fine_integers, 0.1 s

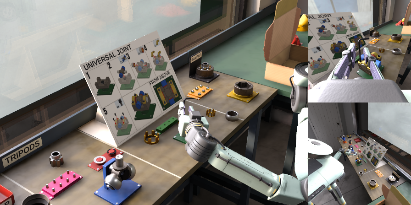R 638 120 146, 31 -95 -8, -94 -29 -15, 22. Base. Camera 497 1368 876, 17 -86 -49, -98 -20 0
63849,11978,14641,14440,-12285,14945,2198,0,0,0

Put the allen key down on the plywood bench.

63850,11978,13641,14553,-11050,15269,2200,3,-3,0
